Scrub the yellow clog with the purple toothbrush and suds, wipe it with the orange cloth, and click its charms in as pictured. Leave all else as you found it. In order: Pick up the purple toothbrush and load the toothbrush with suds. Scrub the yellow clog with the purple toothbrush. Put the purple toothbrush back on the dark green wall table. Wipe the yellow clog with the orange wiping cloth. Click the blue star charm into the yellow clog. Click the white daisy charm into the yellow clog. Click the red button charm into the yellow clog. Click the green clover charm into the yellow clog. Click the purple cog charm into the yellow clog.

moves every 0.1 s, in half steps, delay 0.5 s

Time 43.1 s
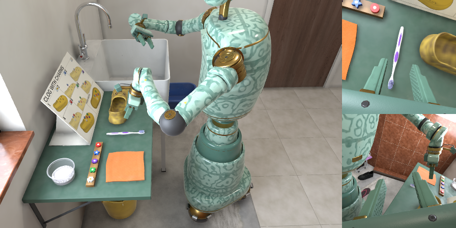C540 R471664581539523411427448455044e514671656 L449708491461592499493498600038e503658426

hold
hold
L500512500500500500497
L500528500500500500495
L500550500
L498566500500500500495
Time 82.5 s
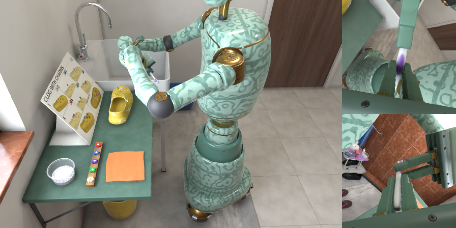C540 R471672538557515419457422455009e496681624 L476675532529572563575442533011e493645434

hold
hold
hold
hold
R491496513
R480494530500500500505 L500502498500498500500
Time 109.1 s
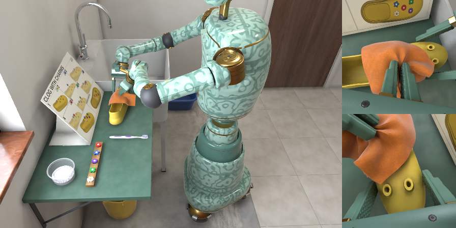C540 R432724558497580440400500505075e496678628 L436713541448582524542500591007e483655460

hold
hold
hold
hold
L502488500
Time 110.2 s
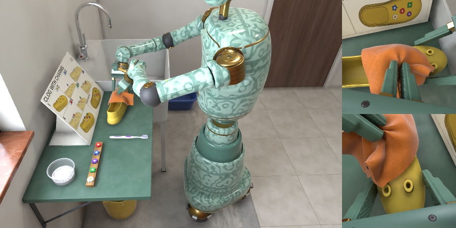C540 R432724558497580440400500506075e496678628 L433712542448582524542500591007e482654461

R502470506 L509498390500476500500
R501446514 L509500390500476500500
R502428520500500500494 L509500390498476500500
R508422531498502500500 L509500388498474498500
R512422545496506500485 L509502388500474498500
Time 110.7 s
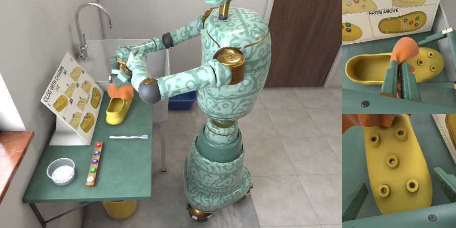C540 R432725558497580441400500505110e495678628 L433697532446582520534500594007e484645452

R521432564496512500500 L511502391500474500500e551488438
R528440576494516500487 L511500391498476500500
R532446583492516501500e555490569 L511498391498476500500
R531450585492516501487e559488565 L511502391500474500500
R529452585494516500500e559482563 L511502391500474500500
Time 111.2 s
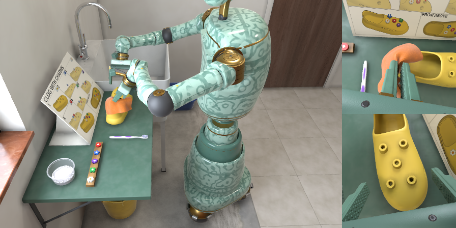C540 R433710562496580440400500506104e495672635 L436696502443582507513500599007e494643432

R528454578494516500495 L511502391500476500500
R521464560494512500500 L511500393498476500500
R515476539496508500500 L510504394498476500500
R506490521 L507526408500478500500
R504498506 L506552426500482500500
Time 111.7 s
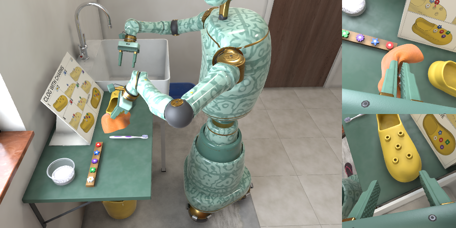C540 R440694582487577437402499520065e507668653 L438697473443582494490500599007e509641416

L509574459
R500500500 L513582487
L522574502
L528558502
L534552501
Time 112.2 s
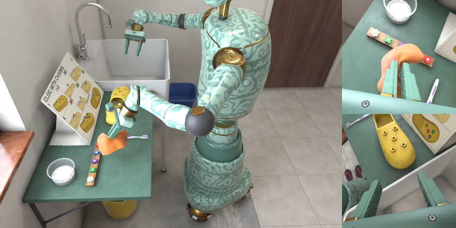C540 R444685596480574436404500529060e518663663 L441699445445582482469500595007e524641407

L534550503e506510500
L534550503
L532548503
L524538502
L516522501
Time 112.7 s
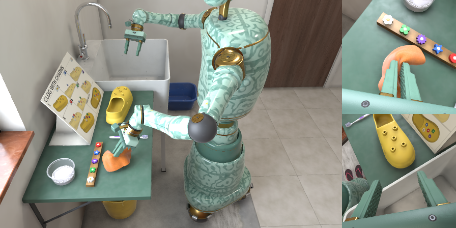C540 R444685596481574436404500529060e518663663 L445719440446582480465500594007e526647407

L508510499
L504504498
L502502500500498498500
L502502500
hold
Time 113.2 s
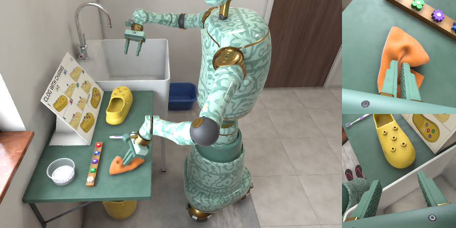C540 R444686596481574436404500529060e518663663 L454732440446582480465500594007e528651407

L502502498500500500540
L502502500500500500540
L500502500500500500538
hold
hold
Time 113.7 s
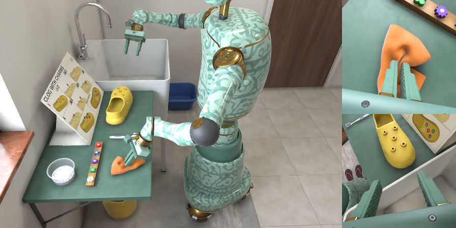C540 R444685596481574436404500529060e518663663 L454732440446582479465500593007e528651407

hold
hold
hold
L502484500
L502464500
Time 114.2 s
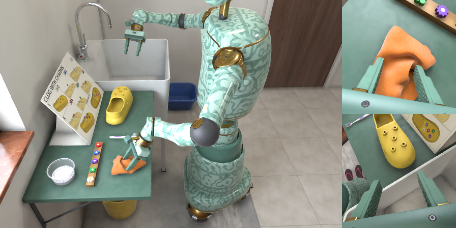C540 R444685596481574436404500529060e518663663 L455733440446582479465500593050e528651407

L500438500
L492422503500502498496
L467432517500506498500
L439458531500512500497
L420484542500514500500
L414502545500516500496e429508536
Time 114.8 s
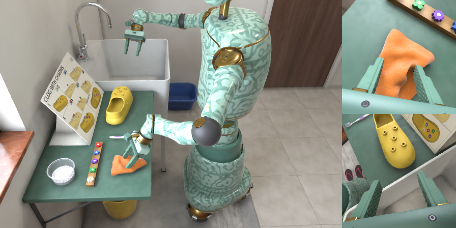C540 R444685596481574436404500529060e518663663 L455728440446582479465500593050e529650406

L412508545500516500500e426508542
L414512541500516500500e432510545
L423522530500512500500
L436528517502508500500
L457526507
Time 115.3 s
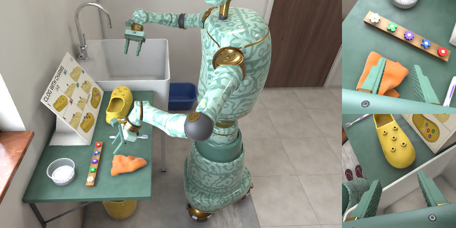C540 R444686596481574436404500529060e518663663 L440716447445582484473500596039e523647408

L476518502500500502500
L492510499
hold
hold
hold
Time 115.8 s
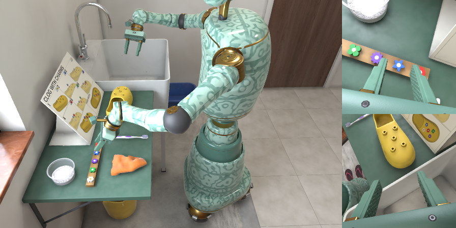C540 R444685596481575436404500529060e518663663 L420722455445583491484500599039e506650420

L500510500
L498520500500500500497
L498530502
L500536502
L502528502
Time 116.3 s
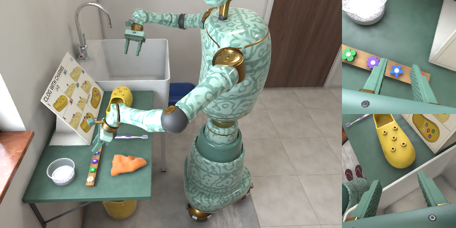C540 R444685596481574436404500529060e518663663 L418724455444582490483500599039e504652422

L502518500
hold
hold
hold
L500500500500500500464
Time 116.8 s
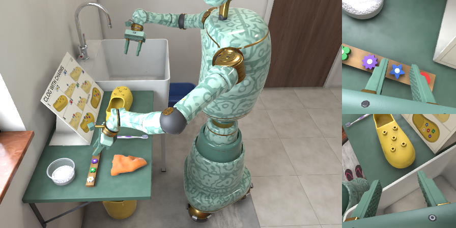C540 R444686596481574436404500529060e518663663 L418731455444582490483500599036e503655424

hold
hold
hold
hold
hold
L500488500
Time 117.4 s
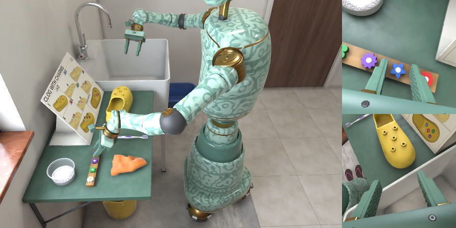C540 R444685596481574436404500529060e518663663 L418732455444582490483500599025e503656425

L500472500
L500444500500502500500
L502420500500504500500
L503406508500508500500
L506408521500510500500
L510430553500512500500
L515458583500514500500e479480516
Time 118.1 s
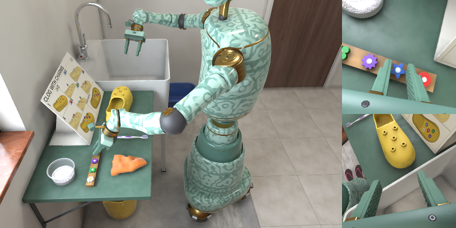C540 R444686596481574436404500529060e518663663 L418730456444582490484500599025e503655424

L518482602500514500500
L518494606500514500500
L519500608500514500500
L519500608500514500500
L521500608500514500500
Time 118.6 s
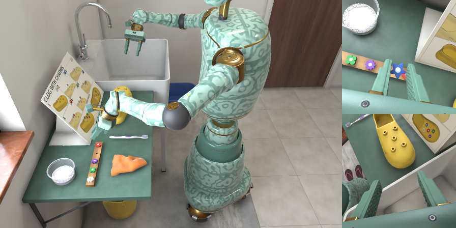C540 R444685596481574436404500529060e518663663 L419708461443582495491500600025e505645420

L521500608500512500500
L521500608500512500500
L519498608500514500500
L519498608502514500500
L520500606502514500500
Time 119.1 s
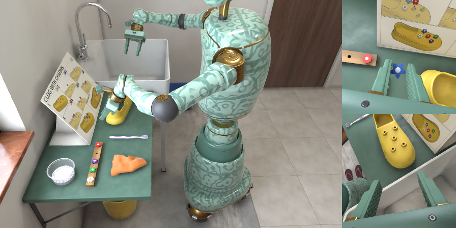C540 R444686596481575436404500529060e518663663 L423706489443582502504500600025e495645430

L522500604500514500500
L520500598500512500500
L516498576500510500500
L510498549
L506498523502504502500
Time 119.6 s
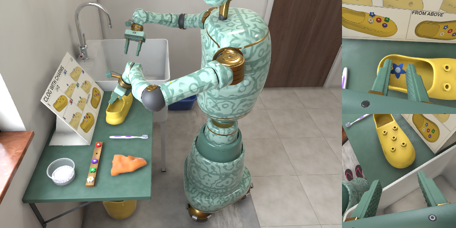C540 R444686596481575436404500529060e518663663 L429706519444582509516500599025e485647448

L503500508
hold
hold
L492500499
L484504503
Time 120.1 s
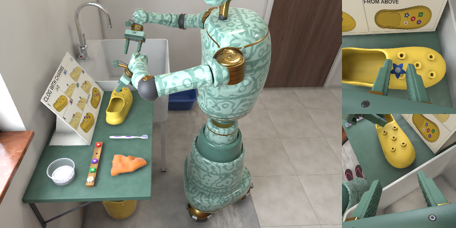C540 R444686596481574436404500529060e518663663 L433706541445582514525501597025e481649464

L471508506
L463512507
L469520506500500500500
L482526503
L494526502
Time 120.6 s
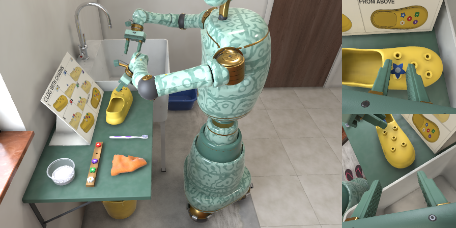C540 R444685596481574436404500529060e518663663 L432706542444582515526500596025e481649465

L500520500
L502518500
L502520498
L500524498
L500524498
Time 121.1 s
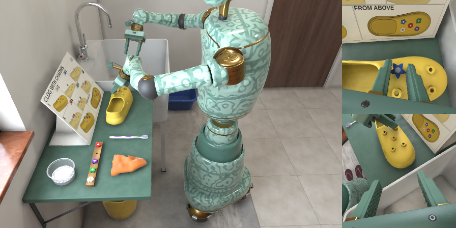C540 R444686596481574436404500529060e518663663 L425711544445582515526500597025e481652469

hold
hold
L500516498
L500508498
L500500498e498490504
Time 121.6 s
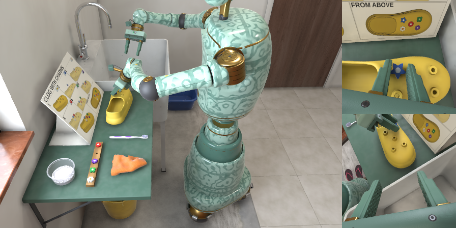C540 R445685596480574436404500529060e518663663 L425714544443581516527500596025e481654470

R500498500 L500494498
hold
hold
hold
L502496500
hold
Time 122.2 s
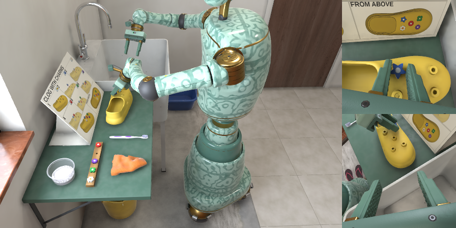C540 R444686596481574436404500529060e518663663 L425714544444582515527500596024e481653470

L502498500
L500502500
L500504500500500500510
L502502498500500500507
L502502498
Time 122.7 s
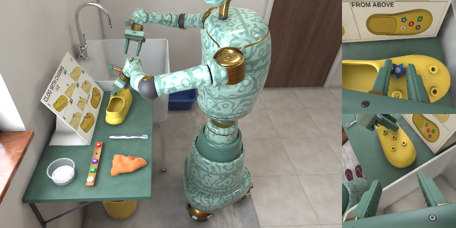C540 R444685596481574436404500529060e518663663 L425713544444582515526500596024e481652470

hold
hold
hold
L502488500
L502474496
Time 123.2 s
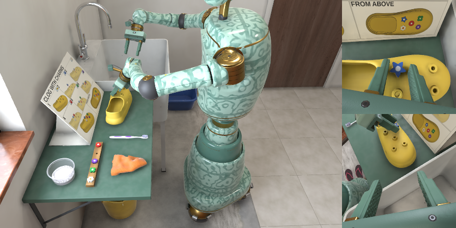C540 R444685596481574436404500529060e518663663 L425714544444582515526500596031e481653470

L500464476500496500500
L498462452500492500500
L496478421500490500500
L496496401500488500500
L496506393500486500500
L494506393500486500503
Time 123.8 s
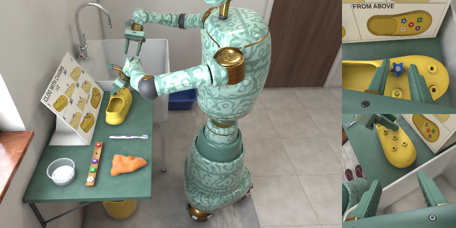C540 R444685596481574436404500529060e518663663 L425711543444582515526500597031e481651469

L494506393500486500500
L496506393500486500500
L496506393500486500500
L495506391498486500500
L494506393498486500500
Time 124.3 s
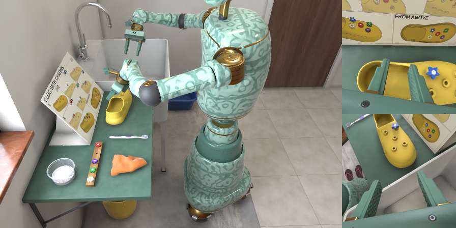C540 R444685596481574436404500529060e518663663 L424707522443582510517500599031e484648452

L496504393500486500500
L497504391500486500500
L497506391500486500500e540490455
L496506393500486500500e537490461
L494504393500486502503e539494465
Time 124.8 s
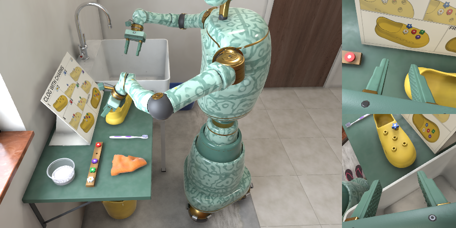C540 R444685596481574436404500529060e518663663 L422709493442581502504500600034e494648434

L496504393500486502500
L499506392498486500500
L497506391498484500500
L494506393500484500500
L496508395500486500500
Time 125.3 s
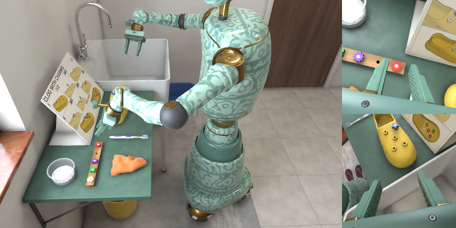C540 R444685596481574436404500529060e518663663 L421711464442582495491500600034e505646420

L498514400500486502500
L500544430500488502500
L501572466500490500500
L499564490500494500500
L500538498
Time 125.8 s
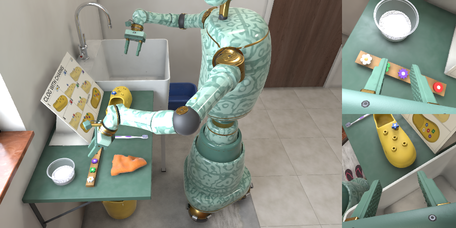C540 R444685596481574436404500529060e518663663 L420712435444581486477500597037e514646414

L502514502
hold
hold
hold
hold
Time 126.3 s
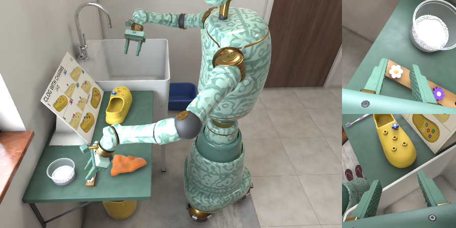C540 R444686596481574436404500529060e518663663 L419725419445581481468500595037e514650414

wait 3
L502512502
L502524502500500500497
L502526500e491506507
L500520500
L500510500
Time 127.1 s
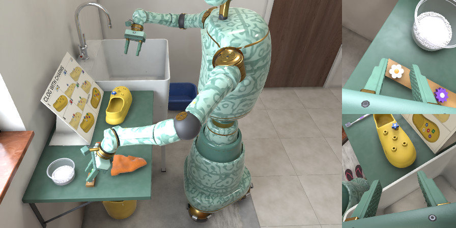C540 R444685596481574436404500529060e518663663 L420726419445581481468500595037e514651415

L502504500
hold
L502500500500500500465
hold
hold
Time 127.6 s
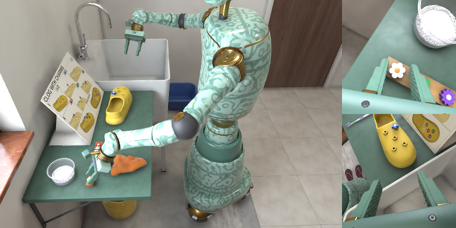C540 R444685596481574436404500529060e518663663 L419732419445581481468500595034e512653416

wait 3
L500486500
L502472506
L506458531500504500500
L511454561500510500500
L515460587500514500500
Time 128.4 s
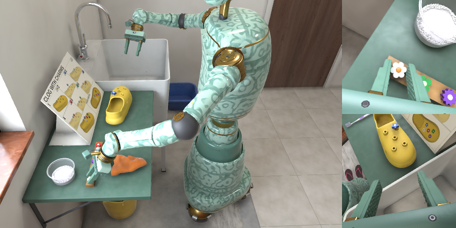C540 R444685596481574436404500529060e518663663 L420732419445581481468500595025e512653416

L518470602500514500500
L520474606500516498500
L519474608500516498500
L519472608500516500500
L519472608500516500500e470492520
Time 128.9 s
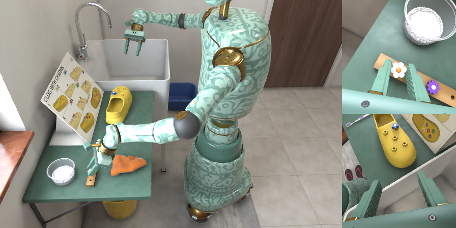C540 R444685596481574436404500529060e518663663 L421724426444581483471500596025e514650414

L519474608500518500500
L519474608500518498500
L519474608500516498500
L519474608500516500500
L519472608500516500500
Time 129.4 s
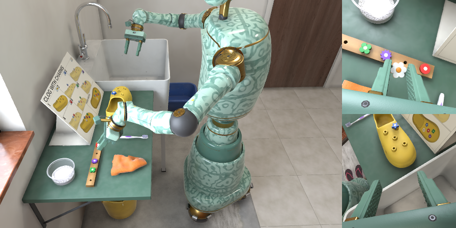C540 R444685596481574436404500529060e518663663 L426717454442581491485500599025e511649416

L522472606500516498500
L522474606500516498500
L520474606500516500500
L520472606500516500500
L522472606502516500500e461484567
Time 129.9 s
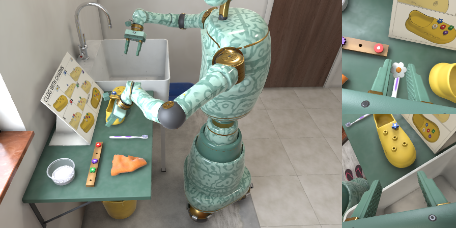C540 R444685596481574436404500529060e518663663 L431710483442581500500501600025e501648425

L521472608502518500500
L522478606500518500500
L518496596500516500500
L516516580500516500500
L510532547502512500500
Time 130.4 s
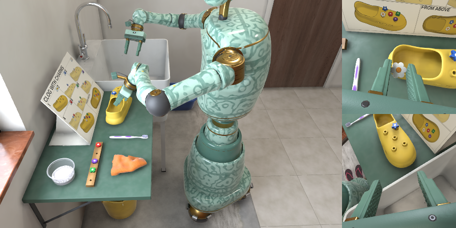C540 R444685596481575436404500529060e518663663 L436703512443582508515501599025e489646440

L505536514502506500500
L502526500
L500508498500502500500
hold
hold
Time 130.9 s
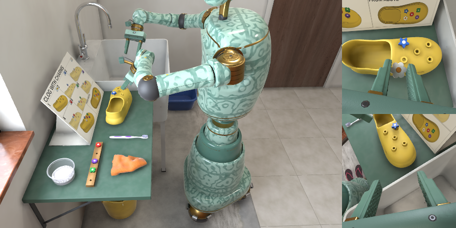C540 R444685596481574436404500529060e518663663 L441700539445582517530501595025e481645459

L502500498
hold
L498502500
L490504503
L479508506
